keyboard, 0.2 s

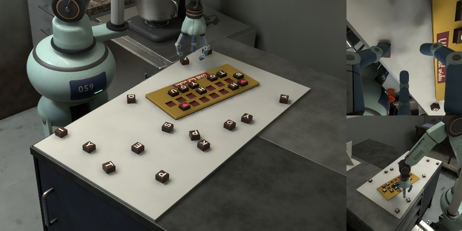R 100 969 1824, 0 100 -1, -11 -1 -99, 58, tips 0 -37 147, 32 18 146, -32 18 146. Base. Camera 1962, 2 56 83, 100 -3 0

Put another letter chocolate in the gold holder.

> a17 f13 w22 e3 x1
